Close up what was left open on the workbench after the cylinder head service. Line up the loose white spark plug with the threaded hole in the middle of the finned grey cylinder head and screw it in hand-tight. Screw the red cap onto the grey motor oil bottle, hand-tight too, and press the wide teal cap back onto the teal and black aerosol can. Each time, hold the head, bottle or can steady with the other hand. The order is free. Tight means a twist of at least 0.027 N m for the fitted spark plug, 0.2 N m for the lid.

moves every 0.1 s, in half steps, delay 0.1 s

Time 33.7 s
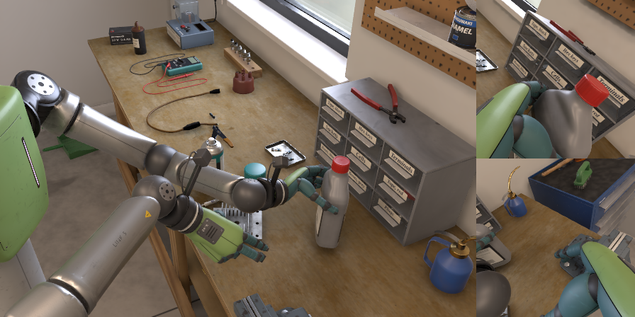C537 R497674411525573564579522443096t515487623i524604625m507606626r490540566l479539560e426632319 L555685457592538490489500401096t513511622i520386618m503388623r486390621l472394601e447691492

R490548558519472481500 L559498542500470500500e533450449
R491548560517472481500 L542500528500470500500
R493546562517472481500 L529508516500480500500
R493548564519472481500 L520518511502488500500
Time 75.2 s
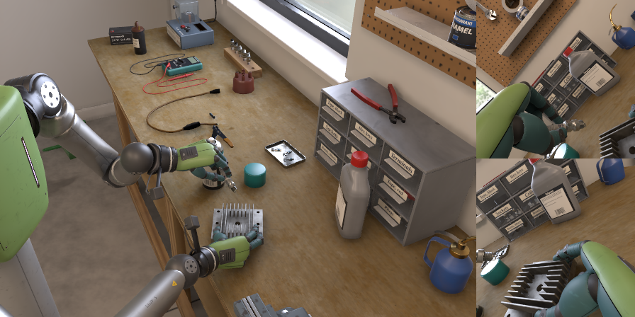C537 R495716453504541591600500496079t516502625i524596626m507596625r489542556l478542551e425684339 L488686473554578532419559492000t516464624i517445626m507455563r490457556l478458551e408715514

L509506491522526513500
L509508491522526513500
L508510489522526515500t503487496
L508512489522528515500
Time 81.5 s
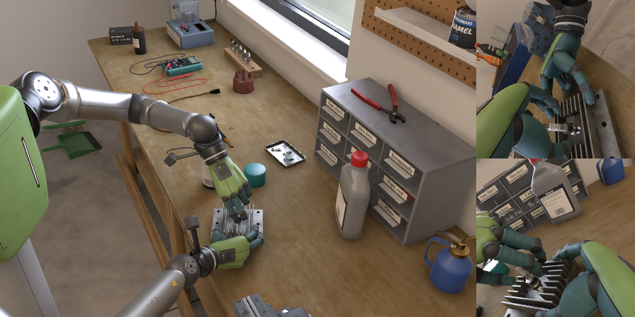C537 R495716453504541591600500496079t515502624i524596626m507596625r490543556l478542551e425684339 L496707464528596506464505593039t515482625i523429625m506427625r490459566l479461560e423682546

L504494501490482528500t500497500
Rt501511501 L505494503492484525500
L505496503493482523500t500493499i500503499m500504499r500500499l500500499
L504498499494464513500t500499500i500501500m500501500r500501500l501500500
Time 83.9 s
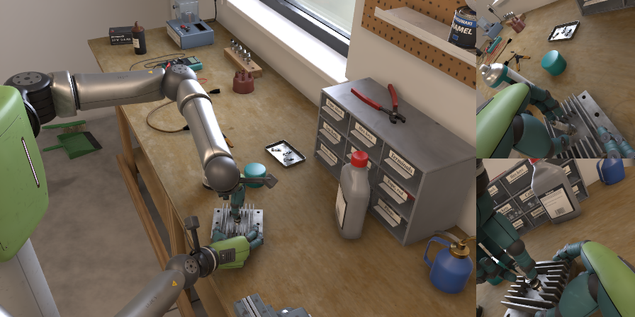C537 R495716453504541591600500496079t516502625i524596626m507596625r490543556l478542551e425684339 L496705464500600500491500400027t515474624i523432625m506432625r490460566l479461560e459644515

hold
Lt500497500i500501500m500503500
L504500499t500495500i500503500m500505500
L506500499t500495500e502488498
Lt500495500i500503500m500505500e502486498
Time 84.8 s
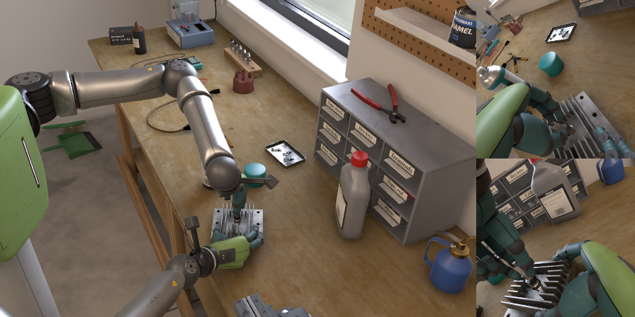C537 R495716453504541591600500496079t516502625i524596626m507596625r490543556l478542551e425684339 L497706464500600500482500402013t515467624i523437625m506441625r490460566l479461560e459639515

L498502502500598500500t500495500m500505500e473472563
L498500502498606500500t499501500i500504501m500506500e461488578
L498500500498606500500i500504501m500500499
L498500500500608500500i500505500m500499499
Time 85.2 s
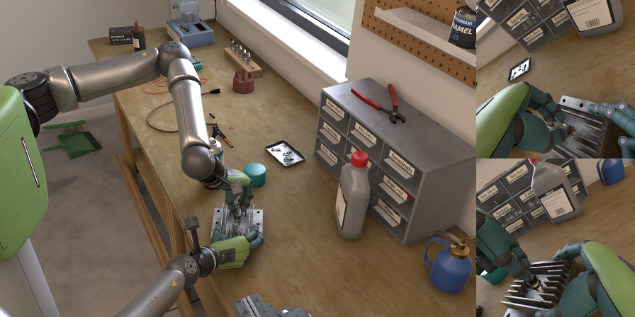C537 R495716453504541591600500496079t516502625i524596626m507596625r490543556l478542551e425684339 L497705464500600500424500436006t516465625i523441625m507446626r490460566l479461560e454633527

L500500498500606500500i500507499e443496579
L500498498498604500500t500496499i500502499m500502500e442492571
L500498500498602498500t501491498i499503499m499505499r500500498l500500498e448492558
L500500500498590498500t501487496i499504498m499507497r500500497l501500497
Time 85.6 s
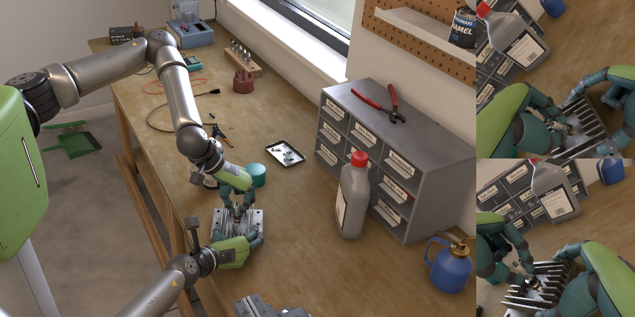C537 R495716453504541591600500496079t516502625i524595626m507595625r490543556l478542551e425684339 L497706464499600501401499511005t515465625i524446626m507445625r490460566l479461560e442632544

L500500500498574500500t501488496i499506498r500500497
L500500500498566500500m500506497r500500497l501499497
L502498500498564500500r500500497
L502498500498560500500r500500497l500500498
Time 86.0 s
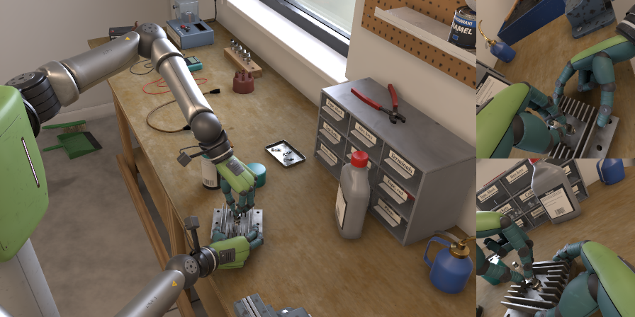C537 R495716453503541591600500496079t516501625i524595626m507595625r490543556l478542551e425684339 L497706464499600501421499561001t515462624i524447625m506447625r490460563l479461557e436630550

L502498500500560498500r500500497l500500498e507504495
L502498500500560498500e511514490
L502498500500568500500t500489496r500499497l500499498e516528486
L500498500500578500500e525534476
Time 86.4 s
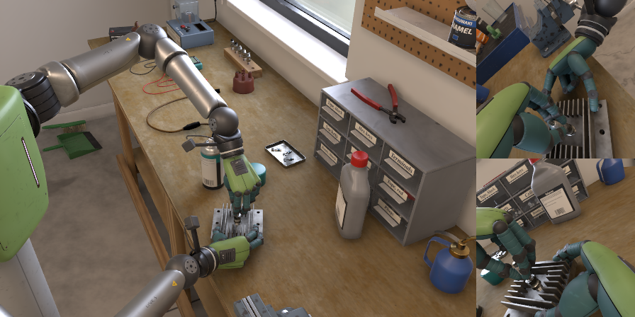C537 R495716453504541591600500496079t516501625i524595626m507595625r490543556l478542551e425684339 L497706465500600501461499592001t516463624i524447625m506447625r490460560l479460554e438631549

L500498500500586500500e535530465
L500498500500596500500r499499498l500499498e547526447
L502498500500606500500e556520429
L502498500500608500500e557514417
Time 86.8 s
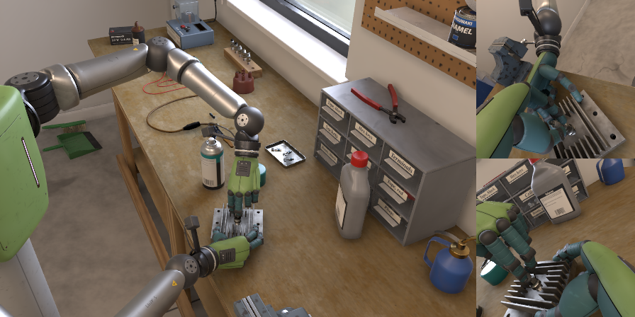C537 R495716453504541591600500496079t516501625i524595626m507595625r490543556l478542551e425685339 L497706465501600500524500597000t516462624i524447625m506447625r490459557l479459552e445638541

L500498498502610500500t499489497r500498499e556508409
L500498500502610502500e549502406
L500498500502604502500e540498413
L500498500502586500500e526496431
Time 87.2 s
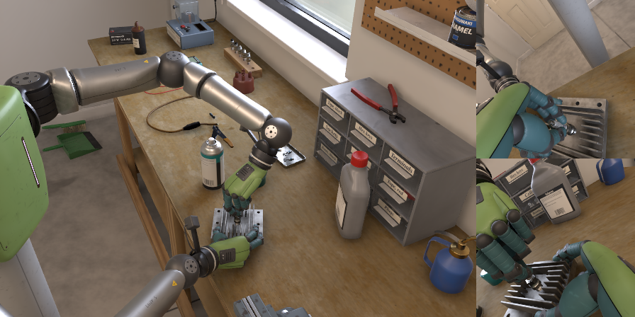C537 R495716453504541591600500496079t516502625i524595626m507596625r490543556l478542551e425685339 L497706464501600499587500550000t516462624i524446625m506447625r490457556l478458551e456640523

L500498500504562499500e516496455
L500498502504532499500e509496477
hold
Lt498492497m500505498
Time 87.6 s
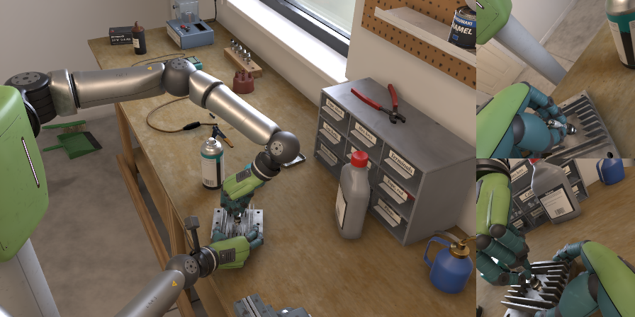C537 R495716453504541591600500496079t516502625i524595626m507596625r490543556l478542551e425685339 L497706464500600499600500506000t516462624i524446625m506447625r490457556l478458551e460639513

Lt498494497i499504498m500504498
hold
Lt498494498m500503499
L500500500t499497500i499501500m500501500
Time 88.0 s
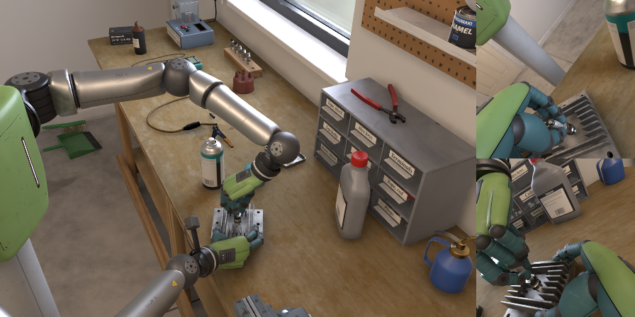C537 R495716453504541591600500496079t516502625i524595626m507596625r490543556l478542551e425685339 L497706464500600500600500505001t515462624i524446625m506447625r490457556l478458551e460639513

Lt500500501i500500501m500499500
Lt500501500i500499500
L500500500500496500500t500502500i500498500m500498500
L500502500500468500500t500502500i500497500m500498500
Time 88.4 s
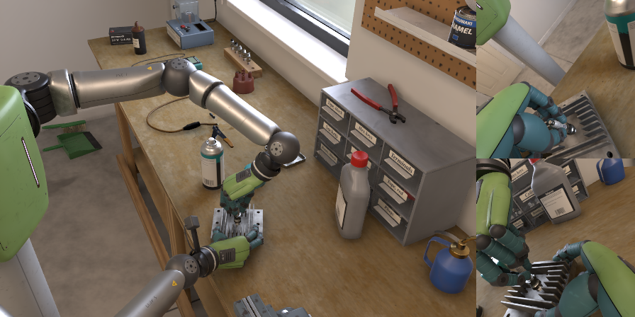C537 R495716453504541591600500496079t516502625i524595626m507596625r490543556l478542551e425685339 L497706464500600500600500505004t515464625i524445626m506445626r490457556l478458551e460639513

L500502500500432500500t500504500i500495500m500495500
L498500502500410500500t500504500i500493500m500492500r500501502l500501501e472502569
L500500500498396500500i500495500r500502506l501502505e462494584
L500498500498390500500m500497500r500502504l500502504e452494590
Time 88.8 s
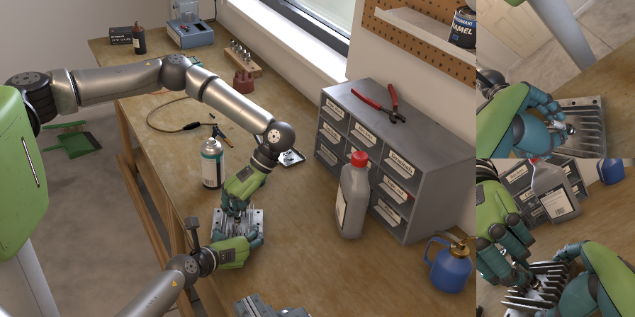C537 R495716453504541591600500496079t516502625i524595626m507595625r490543556l478542551e425685339 L497706464500600501583499555014t515468625i524439626m506439626r490457557l478459552e457640522

L498498500498388500500r500502507l501502504e444492591
L498498500498390500500r500501505l501502503e440486586
L498500498498390498500e442478571
L500500498498404498500r500500502l500500502e455468551
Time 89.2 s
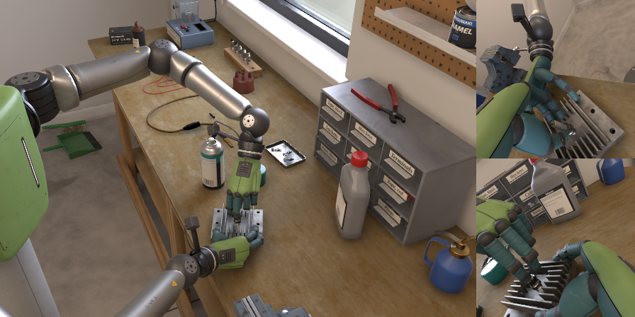C537 R495716453504541591600500496079t516501625i524595626m507595625r490543556l478542551e425684339 L497706465500600501515499599016t515468625i524437626m506437626r490460564l479462557e446638540

L498498498498424500500e470460529
L500500500500432500500r500500501e480456515
L498500500500436500500l500499501
L498500498500442500500e491474505
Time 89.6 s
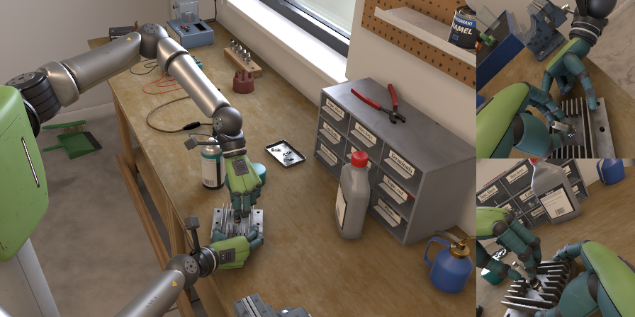C537 R495716453504541591600500496079t516502625i524595626m507595625r490543556l478542551e425684339 L497706465500600501457499590016t515468625i524437626m506437626r490460566l479462559e438630548

L498500498500444500500e493500507
L500500500500442500500e493522509
L500500500500436500500e499536506
L502500500500428500500
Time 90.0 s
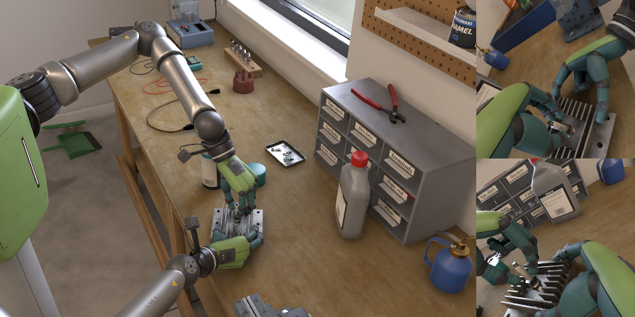C537 R495716453504541591600500496079t516502625i524595626m507595625r490543556l478542551e425684339 L496706464500600500423499564016t515468625i524437626m506437626r490460566l478461559e436629549

L504498499500420500500
L504500499500408500500
L502500500500394500500e554506440
L502500500502390500500e561502422
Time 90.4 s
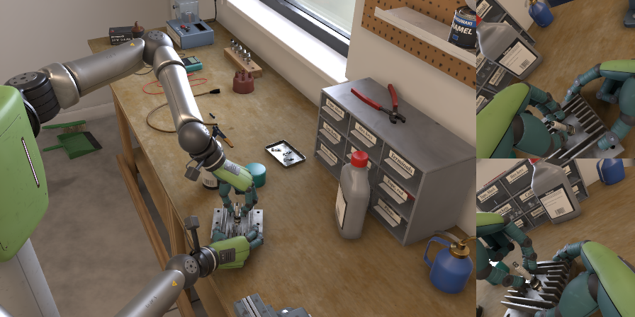C537 R495716453504541591600500496079t516501625i524595626m507595625r490543556l478542551e425684339 L497706465499600499400499504016t515468625i524437626m506437626r490460566l478461559e441634546

L502500500502392500500e560506414
L500502500502390502500e554512413
L502500500502390502500e548518414
L500502500502392502500e539512418
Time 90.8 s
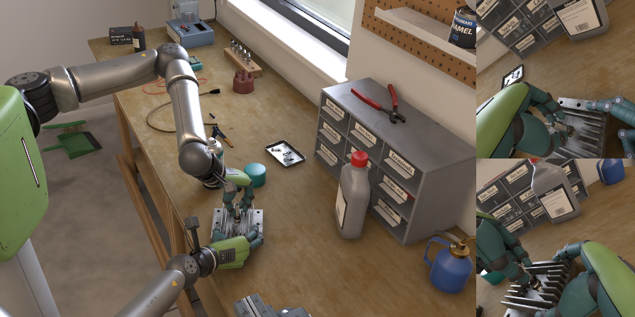C537 R495716453504541591600500496079t516502625i524595626m507595625r490543556l478542551e425684339 L497706464501600499429500429016t515468625i524437626m506437626r490460566l478461559e453636529

L500502500502392502500e533480418
L500502500500398502500e525456424
L500500500500410502500e517452437
L500498500500444502500e508470460
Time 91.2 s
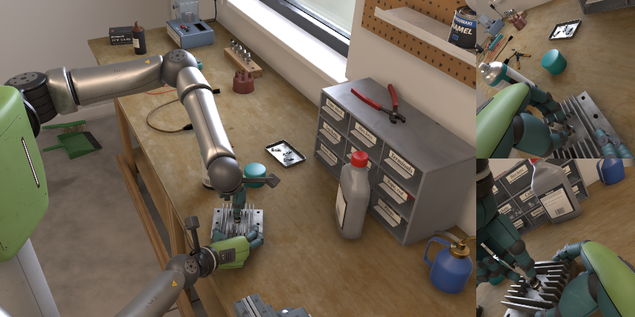C537 R495716453504541591600500496079t516502625i524595626m507595625r490543556l478542551e425685339 L497706464501600500492500400016t515468625i524437626m506437626r490460566l478461559e460633512

L502498500500480502500e502488486
L500500500500496500500
hold
hold
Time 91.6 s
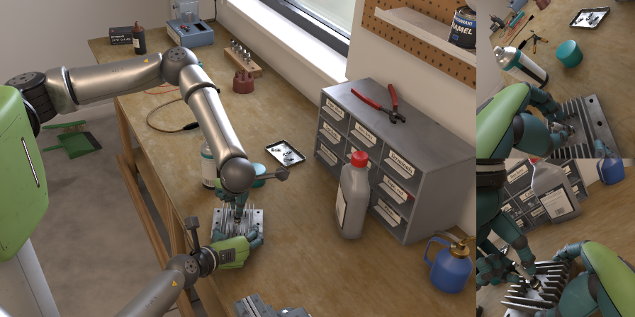C537 R495716453504541591600500496079t516502625i524595626m507595625r490543556l478542551e425684339 L497706464500600500517500402016t515468625i524437626m506437626r490460566l478461559e461629507

Lt500497500i500504500m500503500
Lt500494500i500506500m500506500
Li500507500
Lt500495500i499507500m500506500
Lt500500499i499507500m500506500
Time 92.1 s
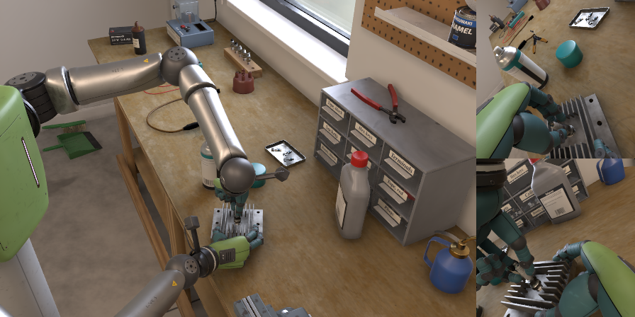C537 R495716453504541591600500496079t516501625i524595626m507595625r490543556l478542551e425684339 L497706464500600500517500401008t515465625i524443626m506442626r490460566l478461559e461629507

Lm500506499
Lt500494498i500503498m500502498
Lt501488497i499503498m500502498r500500498l501500499
Lt501483495i499504497m499504497r500500497l501500497
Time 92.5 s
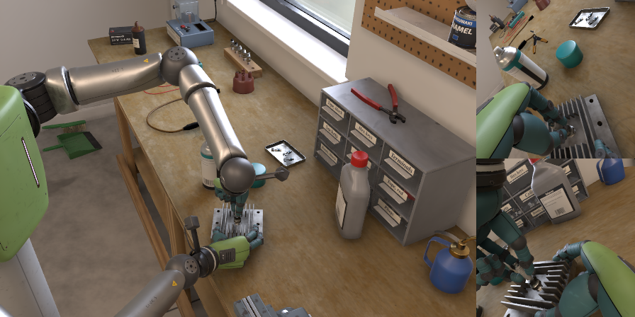C537 R495716453504541591600500496079t516501625i524595626m507595625r490543556l478542551e425684339 L497706464500600500517500401003t515466624i524449626m507446626r490460566l478461559e461629507

Lt501489497i499502499m499504498
L500498502500504500500i499503499r500500497l501500497
L500498502500528500500t501489497i499504499m500505498r500500497l501500498
L500500502500560500500t501487496i499505498m500506497l500500498
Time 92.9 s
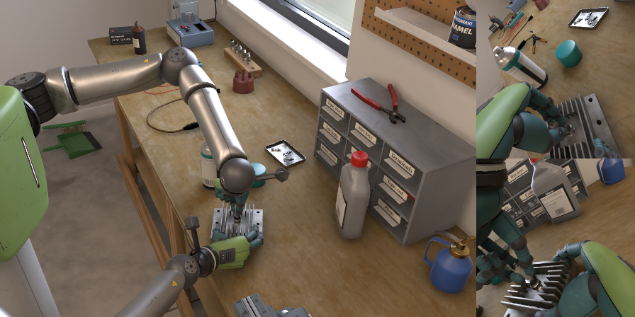C537 R495716453503541591600500496079t516501625i524595626m507595625r490543556l478542551e425684339 L497706464500600500516500401001t515463624i523448625m506445625r490460563l479461556e461629507

Rt499511500 L500500502500584500500r500500497l500500498
L500500502500602500500l500500498e479470550
L498500502500610500500r500499497l500499498e473468563
L498500500500610500500t499487496i499503499l500499498e464476574
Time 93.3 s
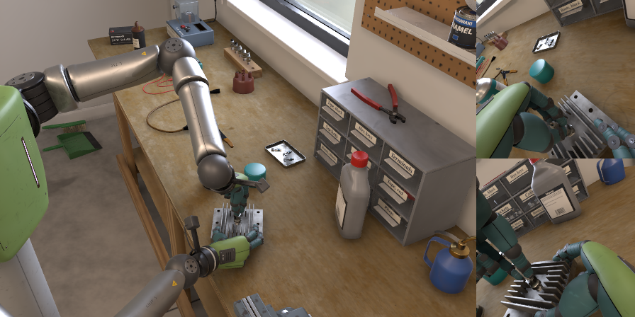C537 R495716453504541591600500496079t516502624i524595626m507596625r490543556l478542551e425685339 L497706464500600500459500409000t516463625i523449625m506446625r490460559l479461554e458624514

L498500500500608500500e457484583
L498500500498610500500r499499499l500499499e449504594
L500500500498612500500e442520599
L500500502498608498500e442516585
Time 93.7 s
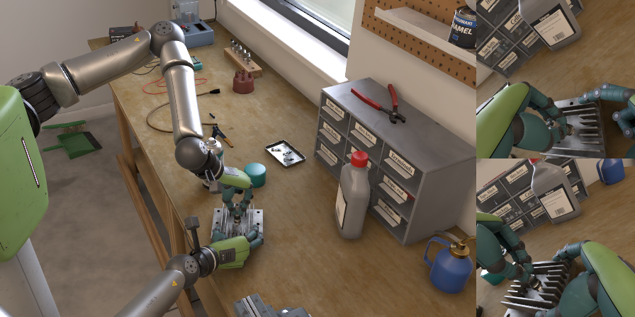C537 R495716453504541591600500496079t515502624i524595626m507596625r490543556l478542551e425685339 L497706464499600500405500470000t517462625i524448625m506445625r490459557l479460552e450622532

L500498500498600498500t498488496i499505498r500499499l500499499
L500500500498586498500
L500500500498576500500
L500498500498564500500e490476503
